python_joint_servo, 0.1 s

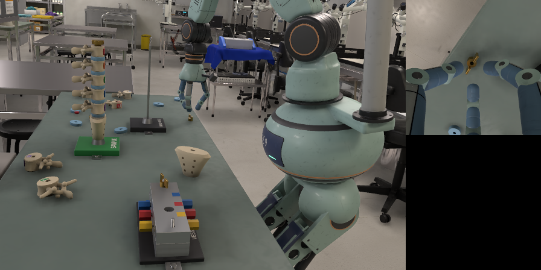R joints 48 28 126 20 21 -73, 229 -291 52, 0 1 -100, 99 12 0, 30, tips 0 -23 147, 20 12 146, -20 11 147. Torso joints 243. Base. Camera 482 1003 378, -22 -93 -31, -98 20 8
arm.servo_j([0.840, 0.483, 2.204, 0.344, 0.375, -1.275])
arm.gripper.move(0.030)
arm.move_thumb(0.000, -0.023, 0.147)
arm.move_index(0.020, 0.012, 0.146)
arm.move_middle(-0.020, 0.011, 0.147)
torso.move(0.243)
base.move(0.000, 0.000, 0.000)

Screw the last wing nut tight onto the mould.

arm.servo_j([0.832, 0.490, 2.208, 0.337, 0.355, -1.260])
arm.gripper.move(0.031)
arm.move_thumb(0.000, -0.024, 0.147)
arm.move_index(0.020, 0.011, 0.146)
